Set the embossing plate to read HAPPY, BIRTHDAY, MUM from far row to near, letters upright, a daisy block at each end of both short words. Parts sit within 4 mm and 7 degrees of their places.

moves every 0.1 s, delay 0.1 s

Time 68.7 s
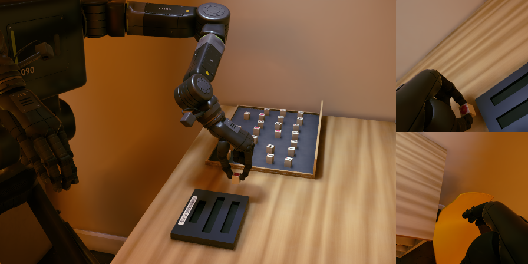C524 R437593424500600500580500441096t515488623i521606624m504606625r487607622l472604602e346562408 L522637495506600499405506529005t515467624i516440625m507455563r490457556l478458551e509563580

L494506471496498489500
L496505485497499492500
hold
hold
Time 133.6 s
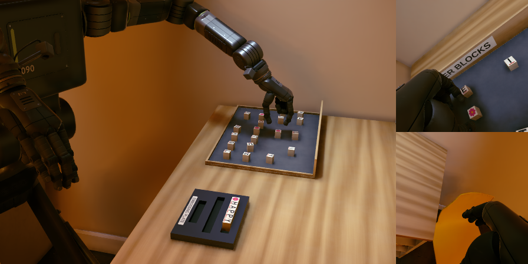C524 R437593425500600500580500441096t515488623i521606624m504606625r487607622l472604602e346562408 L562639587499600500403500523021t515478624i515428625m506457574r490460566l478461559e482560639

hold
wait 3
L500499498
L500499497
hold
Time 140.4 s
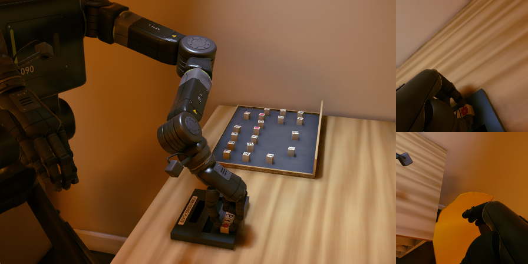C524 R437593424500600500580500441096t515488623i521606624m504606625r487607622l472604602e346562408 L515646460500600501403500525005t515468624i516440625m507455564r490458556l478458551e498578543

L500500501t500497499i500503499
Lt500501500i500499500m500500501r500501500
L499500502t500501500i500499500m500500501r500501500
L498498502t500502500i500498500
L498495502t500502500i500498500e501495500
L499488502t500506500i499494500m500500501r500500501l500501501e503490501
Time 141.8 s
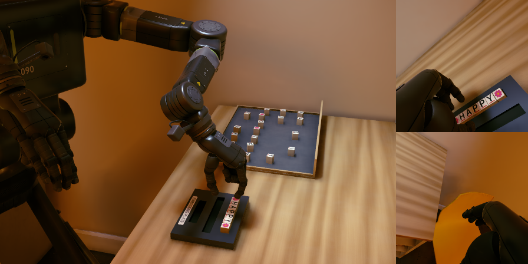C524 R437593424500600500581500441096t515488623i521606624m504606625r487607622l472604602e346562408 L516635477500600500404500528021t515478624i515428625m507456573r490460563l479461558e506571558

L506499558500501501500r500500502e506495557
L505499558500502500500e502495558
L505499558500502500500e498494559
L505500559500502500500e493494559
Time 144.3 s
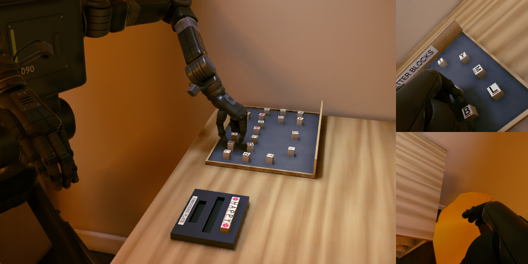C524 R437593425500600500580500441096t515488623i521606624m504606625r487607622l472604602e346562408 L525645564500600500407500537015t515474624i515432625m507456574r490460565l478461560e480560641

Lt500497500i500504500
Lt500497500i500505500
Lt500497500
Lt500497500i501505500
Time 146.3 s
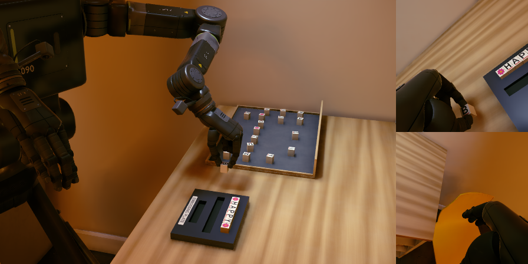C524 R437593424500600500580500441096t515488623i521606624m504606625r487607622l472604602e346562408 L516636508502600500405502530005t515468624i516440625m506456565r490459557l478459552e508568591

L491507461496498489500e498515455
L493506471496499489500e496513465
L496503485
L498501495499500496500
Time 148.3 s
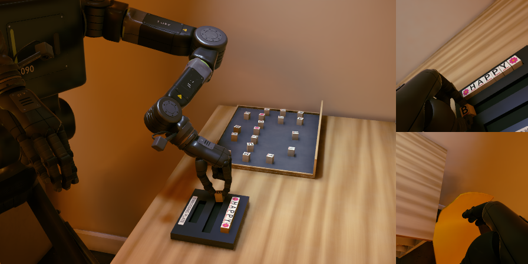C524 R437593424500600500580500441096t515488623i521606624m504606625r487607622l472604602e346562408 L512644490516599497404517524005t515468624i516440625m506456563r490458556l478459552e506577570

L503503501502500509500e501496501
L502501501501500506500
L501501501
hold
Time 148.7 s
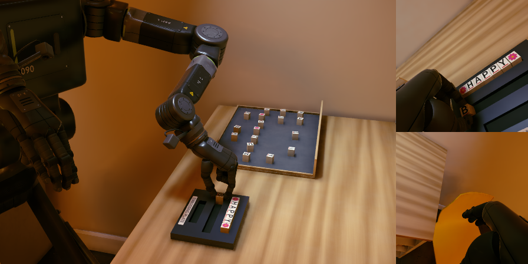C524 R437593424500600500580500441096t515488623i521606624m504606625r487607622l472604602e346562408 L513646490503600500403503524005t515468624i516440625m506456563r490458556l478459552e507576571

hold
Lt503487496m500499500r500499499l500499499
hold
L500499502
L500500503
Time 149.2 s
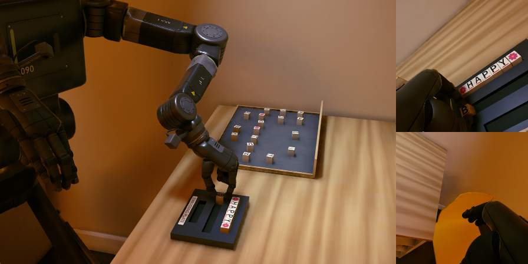C524 R437593424500600500580500441096t515488623i521606624m504606625r487607622l472604602e346562408 L513646490502600500403502524005t515468624i516440625m506455563r490457556l478458551e507576571

hold
hold
hold
Lt500493498i501508498
Lt500499500i500501500
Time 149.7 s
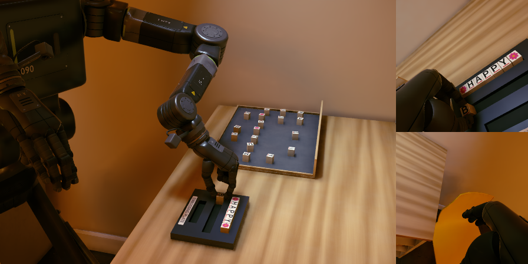C524 R437593424500600500580500441096t515488623i521606624m504606625r487607622l472604602e346562408 L513646491503600500403503524005t516468624i516440625m506455563r490457555l478458551e507576571

L499501502t500501500i500499500
L499500502t500502500i500499500
L498498502t500503500i500498500
L498495502t500503500i500498499
L498489502t500509500i500491499m500500502r500501502l500501501
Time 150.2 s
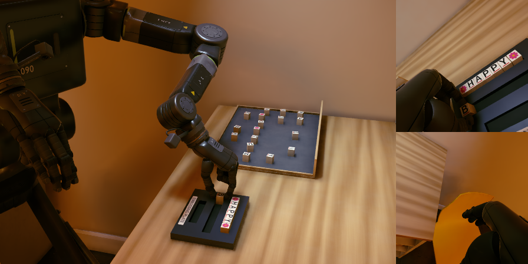C524 R437593424500600500580500441096t515488623i521606624m504606625r487607622l472604602e346562408 L513646491502600500403502524009t516470624i515437626m506455563r490457555l478458551e507576571

L500483502t499507500i499489499m500502507r500502506l501503503
L505479507i499493500m500501504r500502504l501502506
L511479514m500501508r500501507l501501504e504485516
L520481524t500501500l500500502
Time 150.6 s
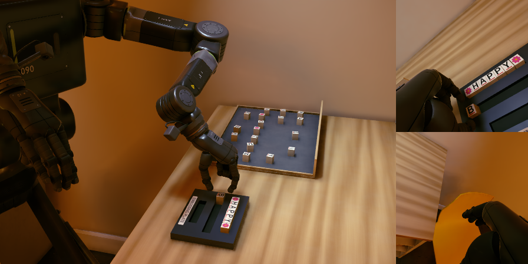C524 R437593424500600500580500441096t515488623i521606624m504606625r487607622l472604602e346562408 L513640492503600500403503524020t515477624i515427625m506456568r490459560l478460554e507574573

L526485532500501501500m500500502r500501504l500500502
L532490539m500500502r500500502
L535495544500501501500m500500502r500500502e496489547
L537499545500501500500l500500502e493491546
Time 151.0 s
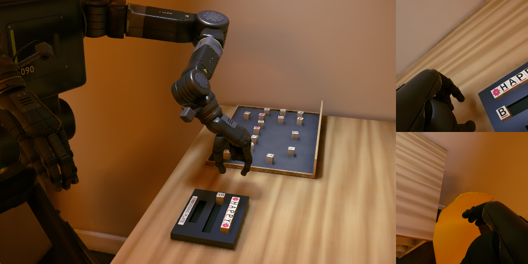C524 R437593424500600500581500441096t515488623i521606624m504606625r487607622l472604602e346562408 L523635503502600500403502525021t515478624i515427625m506456572r490460565l478460557e508569586

L538499545500501500500e491491544
L538499545500501500500e489493541
L538499546500501501500l501501501e488493538
L537499545e488494533
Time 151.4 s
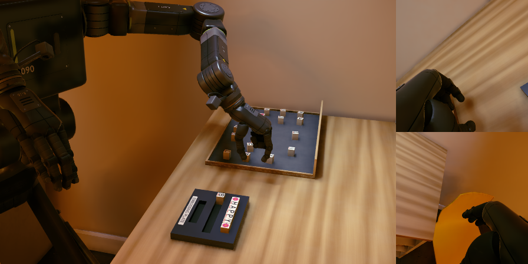C524 R437593424500600500580500441096t515488623i521606624m504606625r487607622l472604602e346562408 L537635520501600500403501526021t515478624i515427625m506457574r490460566l478460559e505565603

L537499545500501500500e488495529
L537499545500501500500e488495526
L538500545
L535505542
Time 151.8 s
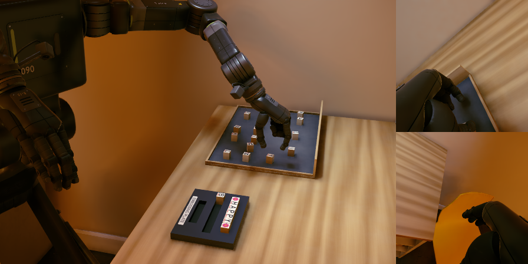C524 R437593424500600500580500441096t515488623i521606624m504606625r487607622l472604602e346562408 L552635538500600500404500528021t515478624i515427625m506457574r490460566l479461560e500563615

L532510538500501500500
L525511531
L518507523
L509503512
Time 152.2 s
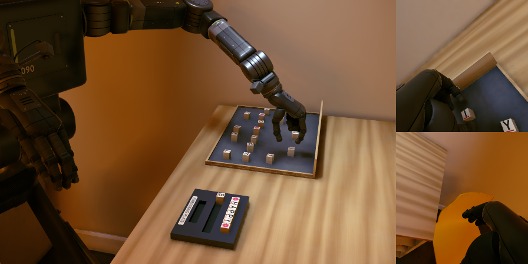C524 R437593425500600500580500441096t515488623i521606624m504606625r487607622l472604602e346562408 L565638553500600500404500529021t515478624i515427625m506457574r490460566l479461560e497563620

L503500504
hold
hold
hold
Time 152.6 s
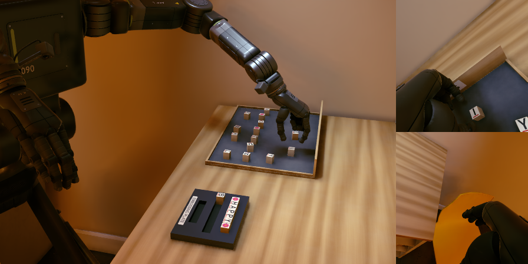C524 R437593424500600500580500441096t515488623i521606624m504606625r487607622l472604602e346562408 L567639556500600500404500529021t515478624i515427625m506457574r490460566l479461560e497563621

hold
L499499499
L499499498
hold
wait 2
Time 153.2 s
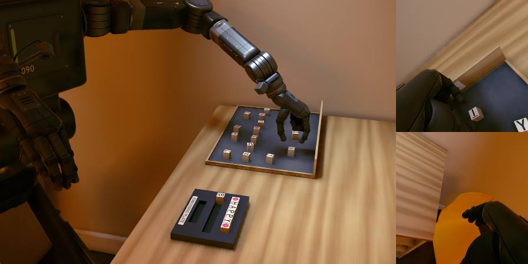C524 R437593425500600500580500441096t515488623i521606624m504606625r487607622l472604602e346562408 L567639555500600500404500529021t515478624i515427625m506457574r490460566l479461560e497564620

L499507499500501500500t500496500i501504500
L499516499
L499519499500501500500i500504500
L499515500t500497500i500504500
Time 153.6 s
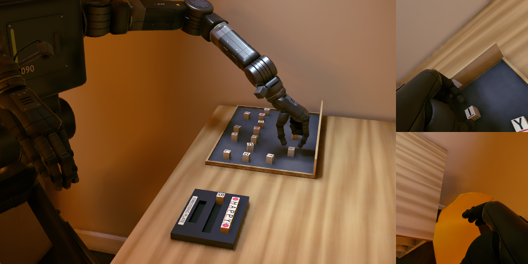C524 R437593425500600500580500441096t515488623i521606624m504606625r487607622l472604602e346562408 L567643555500600500404500530016t515475624i516431625m506457574r490460566l479461560e498565620

L499508500t500497500
Li500504500
Lt500497500i500504500
Lt500497500i500504500
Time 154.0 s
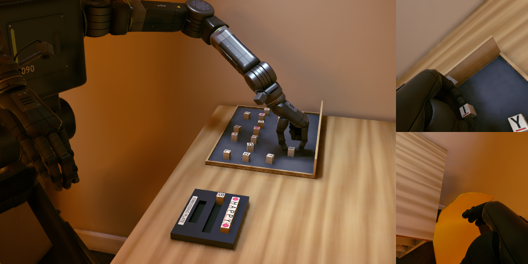C524 R437593424500600500580500441096t515488623i521606624m504606625r487607622l472604602e346562408 L567646555500600500404500530011t516472624i516434625m506457574r490460566l479461560e498566619

Lt499497500i500504500
Lt499497500i500504500
L500495500t499497500i500504500
L499490499t500499500i500502500
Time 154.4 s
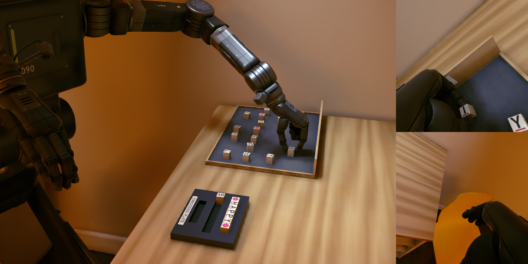C524 R437593424500600500580500441096t515488623i521606624m504606625r487607622l472604602e346562408 L567646555500600500405500530007t515469624i516438626m506457574r490460566l479461560e498566619

L494483493t501494498i501507498m500500499r500500498l500500499e500492502
L487478485t502488496i502512496m500500497r500500497l500500497
L480475475t502486496i502513495l501500497
L473477467t501486496i502514495m500500497r500500497
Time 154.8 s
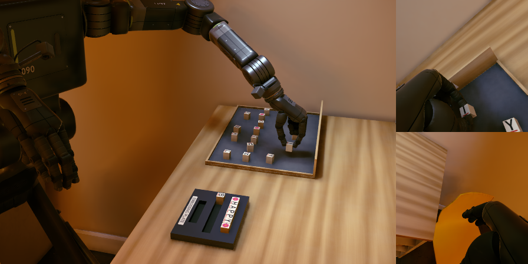C524 R437593425500600500580500441096t515488623i521606624m504606625r487607622l472604602e346562408 L564640551500600500405500530005t515468624i516440625m506456572r490460564l479461558e498564619

L467484458m500500497r500500497l501499497
L463492454500499501500i502513496m500500497
L461498451m500500497r500500497l500500498e513502473
L462499452t502486496m500500497r500500497l500500498e513503470
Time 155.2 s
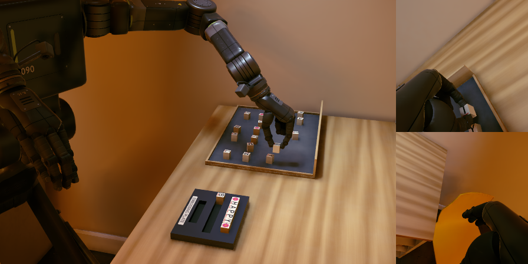C524 R437593424500600500580500441096t515488623i521606624m504606625r487607622l472604602e346562408 L551635535500600500404500529004t515468624i516440625m506456569r491460561l479460555e500564615

L461499451e513504466
L461499452m500500497r499499497l500499498e512506463
L461499451e512505457
L460499451500499500500e510507454
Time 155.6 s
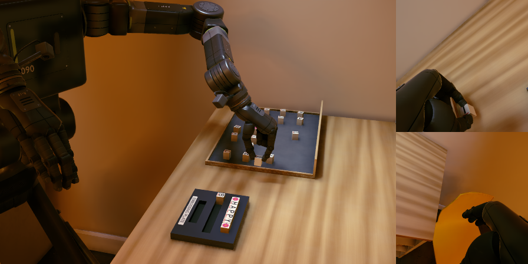C524 R437593424500600500580500441096t515488623i521606624m504606625r487607622l472604602e346562408 L537635517499600500404500529004t515467624i516440625m507456565r490459558l479460552e505565602

L461501452500499498500m500499498r500499499l500499499e508508451
L461502453499499496500e504511449
L462505455498500493500e501512450
L465505460497500490500t501487496r500499499e497515452
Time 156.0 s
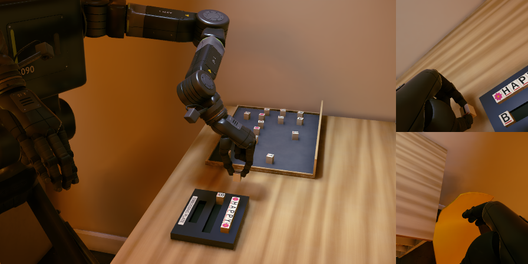C524 R437593424500600500580500441096t515488623i521606624m504606625r487607622l472604602e346562408 L522636498503600499404503527005t515467624i516440625m507455563r490458557l478459551e508568584

L471508468497500489500e495515459
L478507477496500490500e495513469
L488504488497500493500
hold
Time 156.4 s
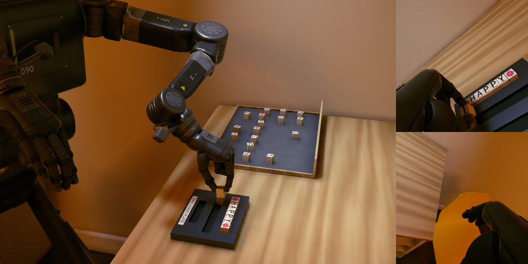C524 R437593424500600500580500441096t515488623i521606624m504606625r487607622l472604602e346562408 L512638485516599495405517527005t515467624i516440625m507455563r490458556l478459551e507574568

hold
hold
hold
hold
hold
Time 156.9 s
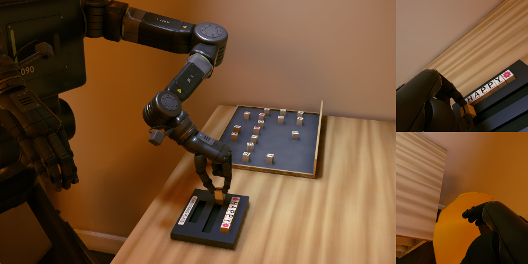C524 R437593424500600500580500441096t515488623i521606624m504606625r487607622l472604602e346562408 L512639485518598495406519527005t515467624i516440625m507455563r490458556l478459551e507574566

L500499503
hold
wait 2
L498505501500498498500
L497511501499497497500
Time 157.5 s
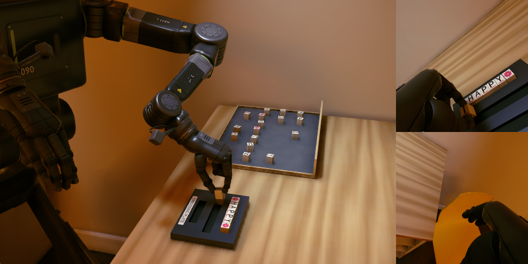C524 R437593424500600500580500441096t515488623i521606624m504606625r487607622l472604602e346562408 L512639485518598495406519527005t515467624i516440625m507455563r490458556l478459551e507574566

L497513502499497497500
L498509503
L498504503
L498501503
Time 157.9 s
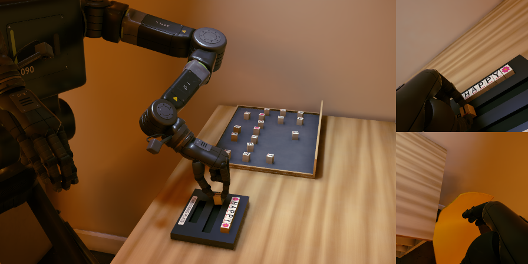C524 R437593424500600500580500441096t515488623i521606624m504606625r487607622l472604602e346562408 L511643486521598494405522524005t515467624i516440625m507455563r490458556l478459551e506578565

L499501502501500503500
L501502502502500506500
L503503501502500510500
L504503500503500512500
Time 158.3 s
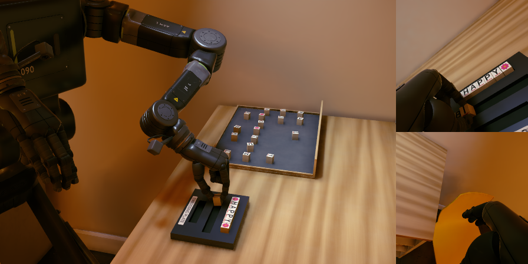C524 R437593424500600500580500441096t515488623i521606624m504606625r487607622l472604602e346562408 L511644486518598496405519524005t515467624i515440625m507455563r490458556l478459551e506578565

L504503501503500511500
L502502501502500508500
L501501501
hold
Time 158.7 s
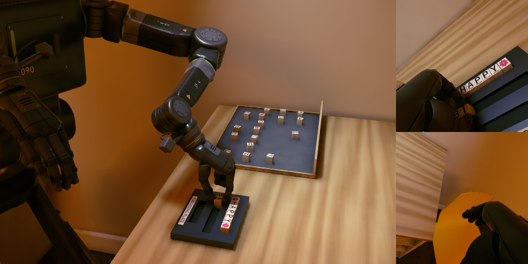C524 R437593424500600500580500441096t515488623i521606624m504606625r487607622l472604602e346562408 L512646486504600499403504524005t515467624i515440625m507455563r490458556l478459551e506577567

hold
L500500501t502490497i502511496r500499500
Lt501497499i501504499r500499500
Lt500501500i500499500r500501500
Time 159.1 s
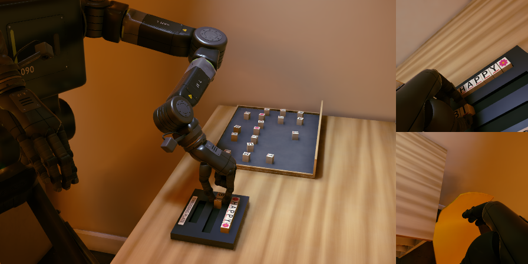C524 R437593424500600500580500441096t515488623i521606624m504606625r487607622l472604602e346562408 L512646486503600499403503524005t515467624i515440625m507455563r490458556l478459551e506577567

L499500502t500501500i500499500r500501500
L498498502t500502500i500498500e501495500
L497495502t500503500i500498500
L498488501t500507500i499494499m500500502r500500501l500501501
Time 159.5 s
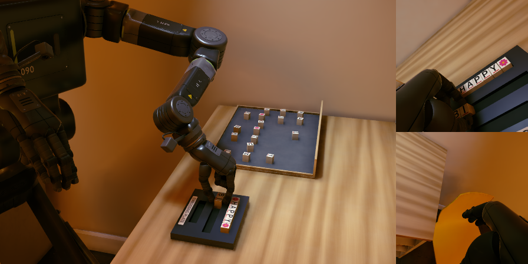C524 R437593424500600500580500441096t515488623i521606624m504606625r487607622l472604602e346562408 L512646486503600499403503524007t515468624i516437626m507455563r490458556l478459551e506577567

L499483502500501500500t500509500i499491499m500499504r500502503l501502503
L501479508500505500500m500500505r500501506l500502505
L502479515500510500500i500496500m500502507
L505481524500515500500m500502507r500500503
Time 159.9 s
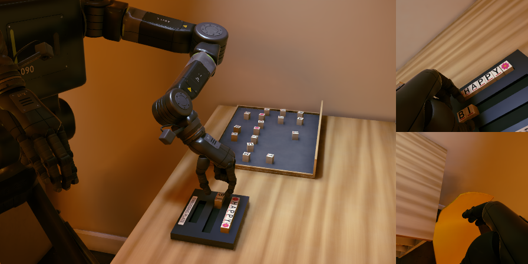C524 R437593424500600500580500441096t515488623i521606624m504606625r487607622l472604602e346562408 L511640487503600499404503526020t515477624i515429625m507455567r490460559l479461554e507574568

L506485532500519501500r500500502l501500502
L507490539501521501500r500500502
L507495543501521500500l501500502e495485560
L508498545500521500500r500500502l500500502e490485561
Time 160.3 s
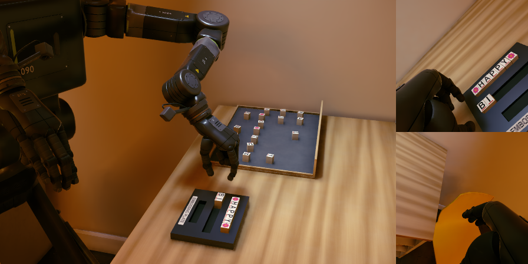C524 R437593424500600500580500441096t515488623i521606624m504606625r487607622l472604602e346562408 L513635498502600499412503548021t515478624i515428625m507457573r490459563l479461557e508568586

L508499546500521500500m500500501r500500502
L508500546500521501500
L508500545500521501500l500500501
L508500545500521501500
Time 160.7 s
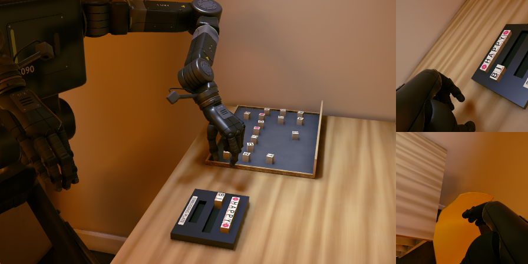C524 R437593424500600500580500441096t515488623i521606624m504606625r487607622l472604602e346562408 L516634515502600499429502571021t515478624i515428625m507457574r490459565l479461559e503563609

L508499545501521500500
L508499544501521500500
L508499545501522500500
L509499544500521500500
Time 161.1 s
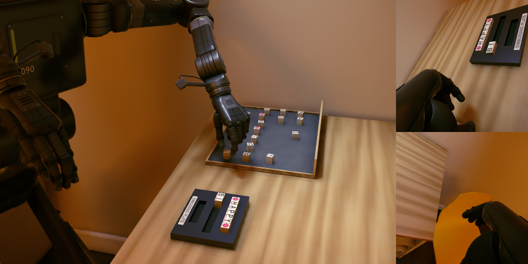C524 R437593424500600500580500441096t515488623i521606624m504606625r487607622l472604602e346562408 L519635533502600500451501587021t515478624i515428625m507457574r490459566l479461560e493560627

L509499543500521500500
L508500542500521501500
L508500543501522501500
L507499544500522500500
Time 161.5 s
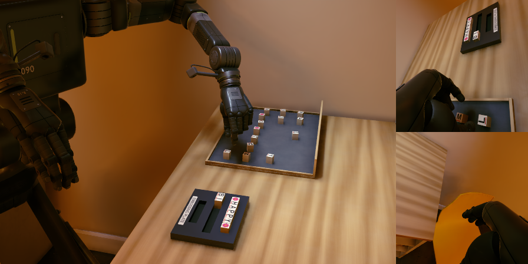C524 R437593425500600500580500441096t515488623i521606624m504606625r487607622l472604602e346562408 L523635550501600499477501597021t515478624i515428625m507457574r490459566l479461560e484559637

L507499544500522500500
L507499544500522500500
L508499543501522500500
L508499543501522500500
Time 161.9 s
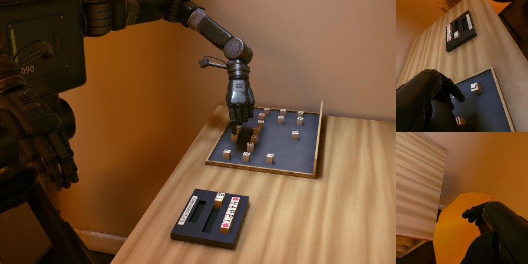C524 R437593425500600500580500441096t515488623i521606624m504606625r487607622l472604602e346562408 L526634567501600499505501600021t515478624i515428625m507457574r490459566l479461560e479559642

L508500543501522501500
L507505541501522501500
L507510537501521500500
L506511529501519500500
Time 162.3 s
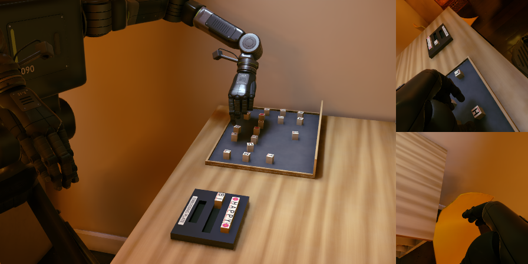C524 R437592425500600500580500441096t515488623i521606624m504606625r487607622l472604602e346562408 L529635584500600499534501594021t515478624i515428625m507457574r490459566l479461560e479559641

L504509523501516500500
L502504512501510500500
hold
hold
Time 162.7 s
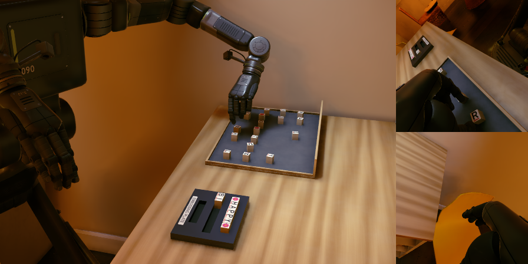C524 R437593425500600500580500441096t515488623i521606624m504606625r487607622l472604602e346562408 L531639593500600499553500585021t515478624i515428625m507457574r490459566l479461560e483560639

L499499499500500500500
hold
hold
L500508501t500496500i500504500
L500517503
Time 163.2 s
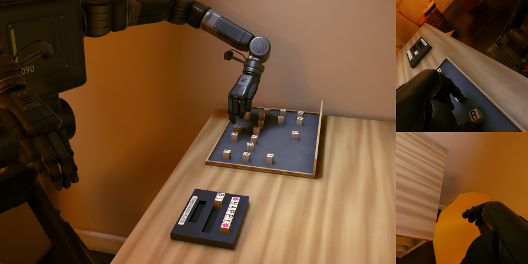C524 R437593425500600500580500441096t515488623i521606624m504606625r487607622l472604602e346562408 L531639594500600500554500584021t515478624i515428625m507457574r490459566l479461560e483560638

L499520503
L499515501t500497500i500504500
L499508499
Lt500497500i500504500
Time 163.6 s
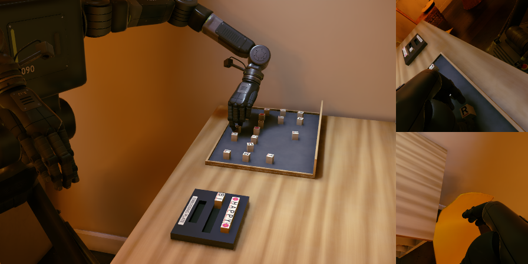C524 R437593425500600500580500441096t515488623i521606624m504606625r487607622l472604602e346562408 L531646595500600500554500584014t515474624i515432625m507457574r490459566l479461560e485561637

Li500504500
Lt500497500i500504500
Li500504500
Lt500497500i500504500
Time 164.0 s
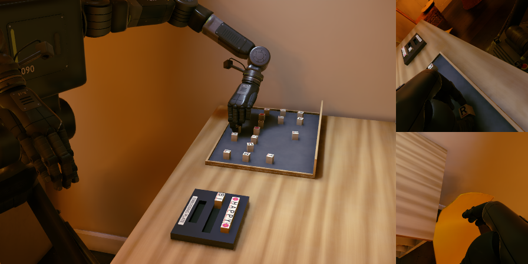C524 R437593425500600500580500441096t515488623i521606624m504606625r487607622l472604602e346562408 L531646594500600500554500584009t515471624i515437625m507457574r490459566l479461560e485561636

L500495499t500497500i500504500
L500490498t500497500i501505500
L499483493500496500500i500503499
L497478485500491500500t501492498i502508497m500500497r500500498l500499498
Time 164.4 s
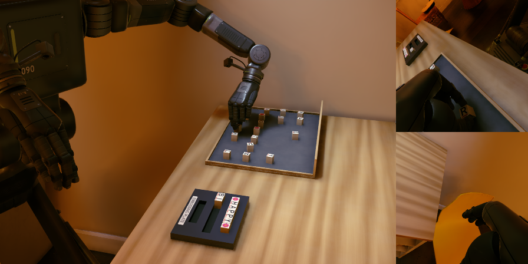C524 R437593425500600500580500441096t515488623i521606624m504606625r487607622l472604602e346562408 L531644594500600500553500585007t515470624i516440626m507457574r490459566l479461560e485561637

L495476476500485500500t501487496i502512495r500500497l501500497
L494478467500481500500t501486496m500500497l501500497
L492485460500478500500t502486496i502513496m500500497r500500497l501499497
L492492455500478500500m500500497r500500497l501500498
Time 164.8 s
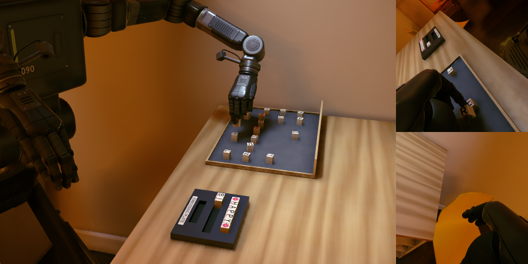C524 R437592425500600500580500441096t515488623i521606624m504606625r487607622l472604602e346562408 L529636584500600500535500594005t515469624i516441625m507457571r490459563l479461557e480559641

L491497453500478500500m500500497l500500498
L491499452500479500500m500500497r499500497l500500498
L491499451500479500500
L491499452500479500500m500500497r500499497l500499498
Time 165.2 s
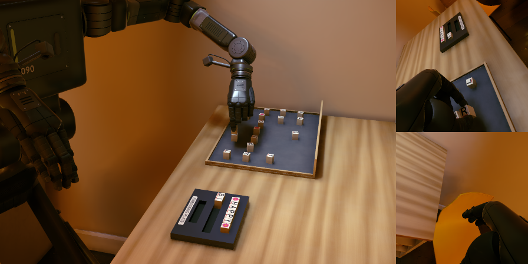C524 R437593425500600500580500441096t515488623i521606624m504606625r487607622l472604602e346562408 L526635566500600501507499600005t515469624i516441625m507456567r490460560l479460554e480559641

L491499452499478500500
L491499452499478500500m500500497r500499498l500499498
L491499452499478500500
L491499452500478500500e523500476
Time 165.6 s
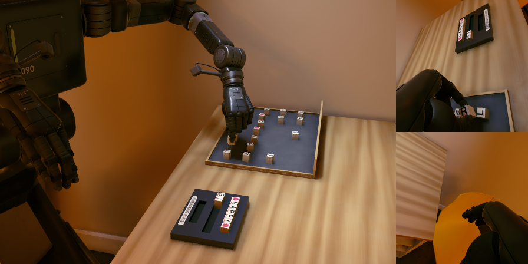C524 R437593425500600500580500441096t515488623i521606624m504606625r487607622l472604602e346562408 L523635548500600500478500598005t515469624i516441625m507456564r490459557l478459552e485560637

L491499452500478500500m500499499r500499499l500499499
L492498452500478500500
L492499453500477500500
L492499453500477499500
